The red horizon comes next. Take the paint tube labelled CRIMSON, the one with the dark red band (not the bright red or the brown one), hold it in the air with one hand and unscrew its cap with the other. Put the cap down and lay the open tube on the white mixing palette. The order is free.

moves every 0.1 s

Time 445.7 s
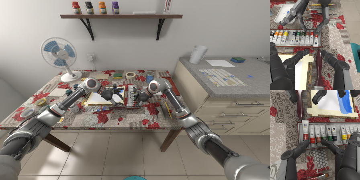C542 R502633363450584521498475597031t500475645i523599632m500524646r477599632e582621296 L473625357571571505500507400032t500526645i523397629m500476647r477397629e382606292 E500542

R489502500
R488502500t500498500
R488501500
R491501500
Rt500497501
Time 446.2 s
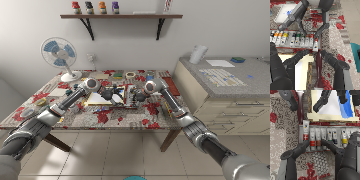C542 R496634363450584521498475597031t500475644i523599632m500524646r477599632e578621298 L473625357571571505500507400032t500526645i523397629m500476647r477397629e382606292 E500542

R498499501t500497501
R499497501
R501492500t500497501e498500500
R504487500t500499500
R507485500t500501500
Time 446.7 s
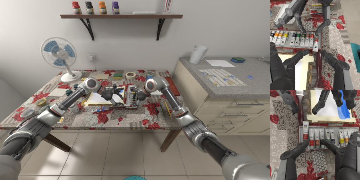C542 R497629363450584521499475597033t500473645i523599632m500524646r477599632e578620298 L473625357571571505500507400032t500526645i523397629m500476647r477397629e382606292 E500542

R508485500
R506490500
R503495500
R501498500
R501499501
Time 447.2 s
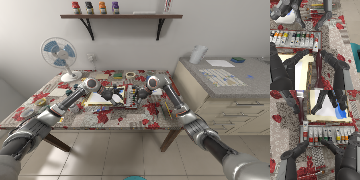C542 R499626363450584521499475597032t500474645i523599632m500524646r477599632e580618300 L473625357571571505500507400032t500526645i523397629m500476647r477397629e382606292 E500542

hold
R500500500
hold
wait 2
R499507498
R499514496501499500500
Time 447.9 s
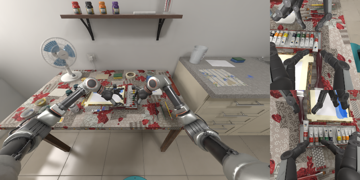C542 R499628363450584521498474597032t500474645i523599632m500524646r477599632e580619299 L473625357571571505500507400032t500526645i523397629m500476647r477397629e382606292 E500542

R500518497
R500518499e499509491
R499514501
R498509500
R496505500
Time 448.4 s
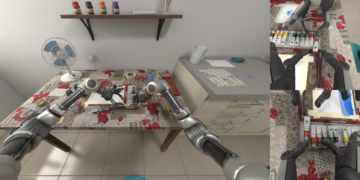C542 R499635362450584521498474597032t500474645i523599632m500524646r477599632e580622296 L473625357571571505500507400032t500526645i523397629m500476647r477397629e382606292 E500542

R494502500
R493501501
R493500501
R493500500
R494500500
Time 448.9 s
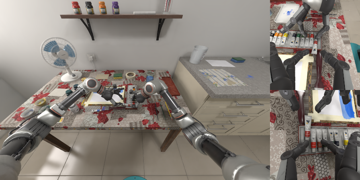C542 R495635362450584521498474597032t500474645i523599632m500524646r477599632e578622297 L473625357571571505500507400032t500526645i523397629m500476647r477397629e382606292 E500542

R496499500
R499496500
R503491500
R506487500
R505485500
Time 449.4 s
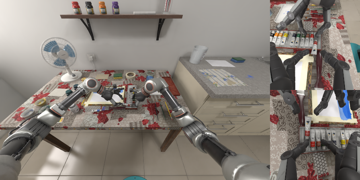C542 R496631362450584522498474596032t500474645i523599632m500524646r477599632e578621298 L473625357571571505500507400032t500526645i523397629m500476647r477397629e382606292 E500542

R504486500e500497503
R503492500
R501497500
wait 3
Rt500498501m500503501
Rt500486504m500515504
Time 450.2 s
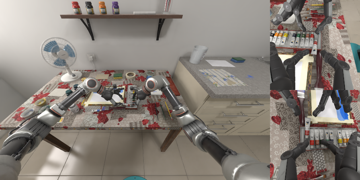C542 R497628362450584522498474596033t500474645i523599632m500524647r477599632e578619299 L473625357571571505500507400032t500526645i523397629m500476647r477397629e382606292 E500542

Rt500472504m500532504
Rt500459501m500540501
Rt500462497m500537496
hold
Rt500484496
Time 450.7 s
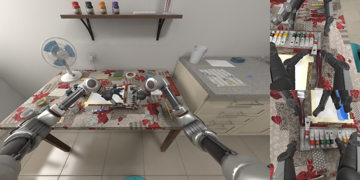C542 R497628362450584522498474596120t500432648i523599632m500569648r477599632e578619299 L473625357571571505500507400032t500526645i523397629m500476647r477397629e382606292 E500542

Rt500491497
hold
R503496499t500504499i500503497m500494500r500503497 L499501500
R508489499t500511499m500488500 L499504500
R514481497495502506500t500511500m500488500 L500507501
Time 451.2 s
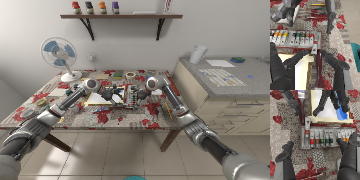C542 R498626362450584522498474596120t500429646i523599633m500567647r477599633e579619300 L473626357571571505500507400032t500526645i523397629m500476647r477397629e382606292 E500542

R520475494486504517500t500510500m500489500 L501511502499499500500
R523473491479505525500t500508500m500489500e505512487 L502514502
R524474487475507529500t500507500m500488500e500518481 L505514502
R523475483473507532500t500506499m500489500e497522476 L506512501
R522477480473507533500t500507499m500488497e494525471 L505509501500499500500
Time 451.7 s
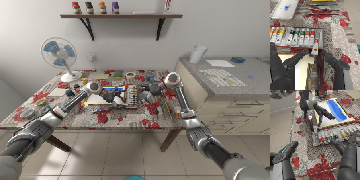C542 R510611356418557501512515598091t500442646i523598633m500550647r477598633e581626292 L475633358571570505501506400032t500526645i523397629m500476647r477397629e384608291 E500542

R521479477473507533500t500507499m500488492e489528467 L504506501
R520481475473507533500t500508500m500488488e484529462 L503504500
R517484477476506529500t500509500m500488487e481525462 L502502500
R513488481481505522500t500510497m500489491e482519468 L501501500
R508493488488503514500t500510494m500489495
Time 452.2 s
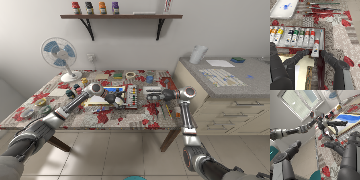C542 R519600344400506499503561580061t500452645i523598633m500531633r477598633e574639273 L476635359571571506502506400032t500526645i523397629m500476647r477397629e385609291 E500542

R503498495495501507500t500510490m500491498
Rt500510487m500493499
Rt500511489m500495500
Rt500509493m500495500
Rt500508497m500495500
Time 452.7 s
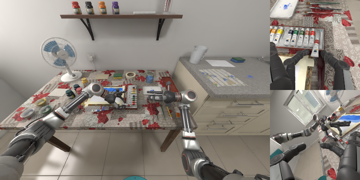C542 R520599342400499500500564577035t500469630i523598633m500521631r477598633e572640271 L476635359571571506502506400032t500526645i523397629m500476647r477397629e385609291 E500542

Rt500506499
Rt500506500
Rt500506500 Lt500498500m500503500
Lt500496500m500505500
Rt500505500 Lm500505500
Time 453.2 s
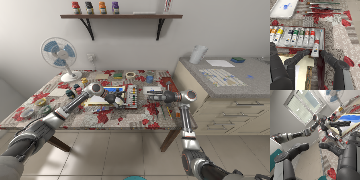C542 R520599342400500500500564577024t500476629i523598633m500517631r477598633e572640271 L476635359571571506502506400030t500525645i523397629m500477647r477397629e385609291 E500542

Rt500504500 Lt500496500m500506500
Rt500501499m500497498 Lt500496500m500506500
Rt500501500m500501500 Lt500496500m500506500
Rt500501499m500498499 Lt500496501m500506500
Rt500502500i500502498m500501501r500502498 Lt500496500m500506499
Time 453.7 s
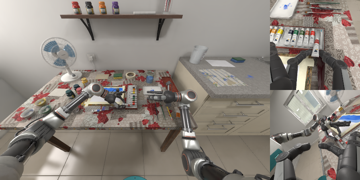C542 R520599342400500500500564577019t500479629i523598633m500516630r477598633e572640271 L476635359571571506502506400017t500520645i523397629m500485647r477397629e385609291 E500542

Lt500498499i500501501m500505498r500501501
Lt500495498i500505504m500509496r500505504
Ri500505495r500505495 Lt500495497i500506505m500510495r500506505
Rm500501500 Lt500492497i500506505m500511496r500506505
Li500506505r500506505
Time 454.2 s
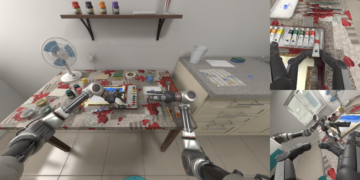C542 R520599342400500500500564577018t500481629i523597634m500517631r477597634e572640271 L476635359571571506502506400014t500519645i523401633m500487646r477401633e385609291 E500542

Li500506505m500509497r500506505
Lt500496499i500507505m500506498r500507505
R500500500498500500500
R499499500488500500500 L500496500t500501502i500490492m500498503r500490492
R497498500475500500500 L501491500t500499502m500499503
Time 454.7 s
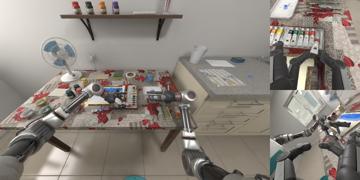C542 R520599342400500500500570571019t500481629i523598633m500517631r477598633e573640271 L476634359571570506502506400003t500514643i523408638m500494645r477409638e385609291 E500542

R496497500461500500500e500499502 L501484499m500501502
R495496500451499500500e500499502 L501477498500500499500t500497501m500503501
R494496500446499500500e501499503 L502471497499500495500t500496500m500503500
R494496500445500500500e501499502 L503468495498500492500t500495500
R494496500445500499500e501499502 L505467492498499491500t500495500
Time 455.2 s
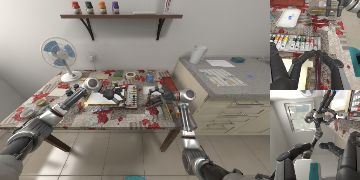C542 R517597342400500500500599489019t500481629i523598633m500517631r477598633e573640272 L477620357575566505503505400000t500511645i523398629m500495647r477398629e383606292 E500542

R495496500445500499500e502499502 L506467490498499490500t500495500
R496496500453500500500 L506473490498500491500t500498499m500504498
R498498500475500500500 L504487495t500495498i500502501m500509496r500502501
Lt500492496i500505504m500514493r500505504
Lt500491496i500506505m500514493r500506505
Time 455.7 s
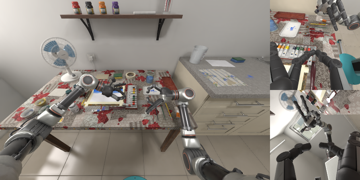C542 R515595342400500500500573431019t500481629i523598633m500517631r477598633e574639272 L480609354582557505504502400000t500509645i523400631m500496647r477400631e383607292 E500542

R500500500500500500500 L500500500t500494497i500506505m500510495r500506505
L499502501t500498498i500504503m500506497r500504503
L498505502500501501500t500507499i500499499m500494499r500499499
L497510504500501503500t500515500i500494495m500483500r500494495
L496514505500501503500t500517500i500493494m500480500r500493494
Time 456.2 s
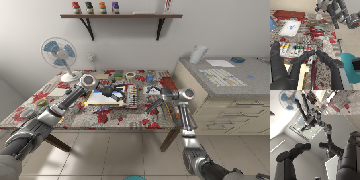C542 R515595342400500500500573431019t500481629i523598633m500517631r477598633e574639272 L479612355581559504503502400004t500513644i523403634m500492646r477403634e383607292 E500542

L495517506501502504500t500513501
L495520506501503504500
L496521506500503504500t500503500
L496521505500502505500t500501500m500499500
L497521505501502505500i500499500r500499500
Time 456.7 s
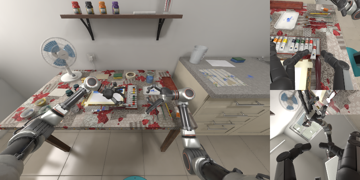C542 R515595342400500500500573431019t500481629i523598633m500517631r477598633e574639272 L476623358576565500498503400032t500526645i523398629m500476646r477398629e384607293 E500542

L499522504501502505500
L500520503500502504500
L501516502500502503500
L502512500500501503500
L501509500500501502500
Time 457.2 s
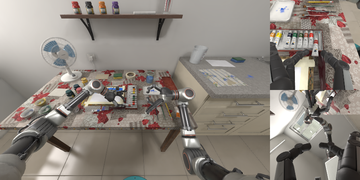C542 R515595342400500500500573431019t500481629i523598633m500517631r477598633e574639272 L476632359572569498494503400032t500526645i523397629m500476646r477397629e387608294 E500542

L501505500
L500503500500500501500
L500502500
hold
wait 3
Lt500497500m500503500
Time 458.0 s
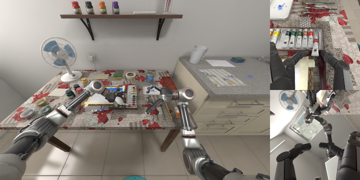C542 R515595342400500500500573431019t500481629i523598633m500517631r477598633e574639272 L477634359571571498494503400032t500526645i523397629m500476646r477397629e387608294 E500542

L500501500499500500500t500495500m500504500
Lt500495500m500504500
Lt500495500m500504500
Lt500495500m500504500
Lt500495500m500504500
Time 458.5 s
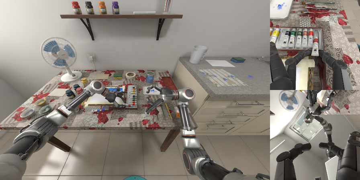C542 R515595342400500500500573431019t500481629i523598633m500517631r477598633e574639272 L477635359571571497494502400020t500519645i523397629m500481646r477397629e388608294 E500542

Lt500495500m500504500
Lt500495500m500504500
Lt500498499m500503499
Lt500496498i500503502m500508497r500503502
Lt500493497i500506505m500513495r500506505
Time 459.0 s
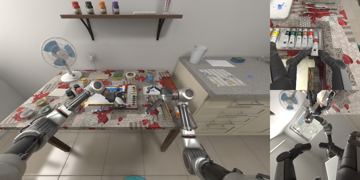C542 R515595342400500500500573431019t500481629i523598633m500517631r477598633e574639272 L477635359571571497494502400016t500517645i523399630m500483646r477399630e388608294 E500542

Li500506505m500513495r500506505
Lt500492497i500506505r500506505
Li500506505r500506505
Li500507505r500507505
Lt500492497i500507505r500507505
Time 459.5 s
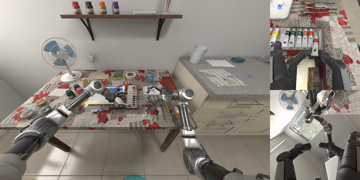C542 R515595342400500500500573431019t500481629i523598633m500517631r477598633e574639272 L477635359571571497494502400015t500516645i523408638m500484646r477408638e388608294 E500542

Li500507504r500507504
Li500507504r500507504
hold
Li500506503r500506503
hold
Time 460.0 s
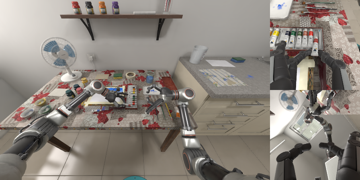C542 R515595342400500500500573431019t500481629i523598633m500517631r477598633e574639272 L477635359571571497494502400015t500516645i523417643m500484646r477417643e388608294 E500542

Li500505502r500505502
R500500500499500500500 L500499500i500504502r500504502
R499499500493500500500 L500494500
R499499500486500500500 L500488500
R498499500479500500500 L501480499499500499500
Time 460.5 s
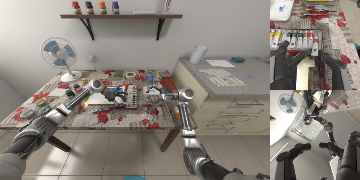C542 R515595342400500500500561421019t500481629i523598633m500517631r477598633e574639272 L477631359571571497494502400015t500516645i523422645m500484646r477422645e387607295 E500542

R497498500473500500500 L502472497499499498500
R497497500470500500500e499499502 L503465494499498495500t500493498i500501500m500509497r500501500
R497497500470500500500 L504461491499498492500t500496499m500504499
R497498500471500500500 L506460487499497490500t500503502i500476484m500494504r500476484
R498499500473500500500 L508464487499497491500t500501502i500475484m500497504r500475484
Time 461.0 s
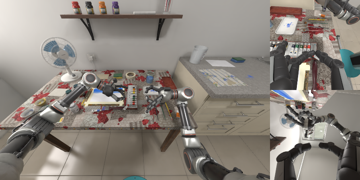C542 R513594342400500500500510401019t500481629i523598633m500517631r477598633e575639273 L479611354579561499499501400000t500510643i523412640m500492644r477412640e384605295 E500542

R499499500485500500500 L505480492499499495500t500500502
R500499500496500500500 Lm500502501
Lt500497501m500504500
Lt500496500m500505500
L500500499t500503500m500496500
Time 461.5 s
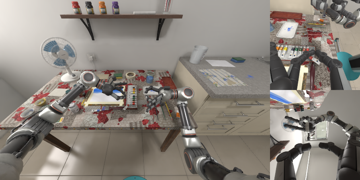C542 R513594342400500500500502400019t500481629i523598633m500517631r477598633e576639273 L480608353581559499499500400000t500509645i523398630m500493647r477398630e384605294 E500542

L499501496504500502500t500509500m500490500
L497504493509500505500t500511500m500488500
L495507488513500508500m500491500
L494509485517500510500
L493511482521500512500
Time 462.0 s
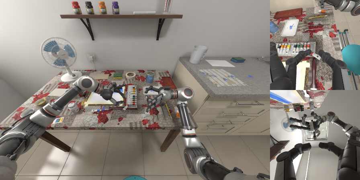C542 R513594342400500500500502400019t500481629i523598633m500517631r477598633e576639273 L478611347572568515498523403020t500519645i523398629m500482646r477398629e378603290 E500542

L493513480524499513500
L493515480525499514500
L493516481524500514500
L494519483524500514500
L496521486524500514500
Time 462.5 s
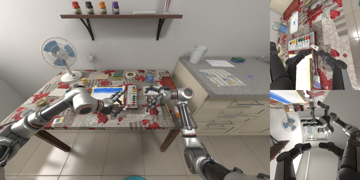C542 R513594342400500500500502400019t500481629i523598633m500517631r477598633e576639273 L474621338553569549487564424021t500520645i523398629m500481646r477398629e368601281 E500542

L498523491524500514500
L501524497524499514500
L505521504519499511500
L508517511513500508500e514519498
L508514515507500504500
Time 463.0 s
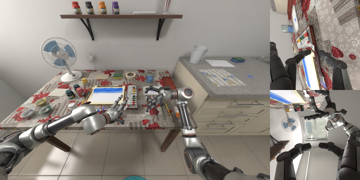C542 R513594342400500500500502400019t500481629i523598633m500517631r477598633e576639273 L476632340540558571472582449021t500520645i523398629m500481646r477398629e371609277 E500542

L508510515
L507505513
L506503511
L505502509
L504502508
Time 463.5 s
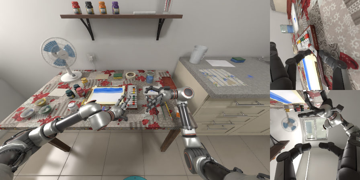C542 R513594342400500500500502400019t500481629i523598633m500517631r477598633e576639273 L479634346540557572472582450021t500520645i523398629m500481646r477398629e376612280 E500542

L503501505
L502500503
hold
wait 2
Lt500495500m500505500
hold
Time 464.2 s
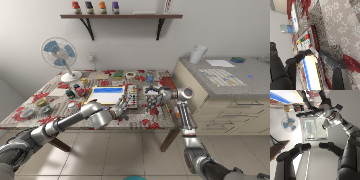C542 R513594342400500500500502400019t500481629i523598633m500517631r477598633e576639273 L480634347540557572472582450020t500520645i523398629m500482646r477398629e377612281 E500542

Lt500495500
Lt500495500m500505500
Lt500495500m500505500
Lt500495500m500505500
Lt500498499m500502499
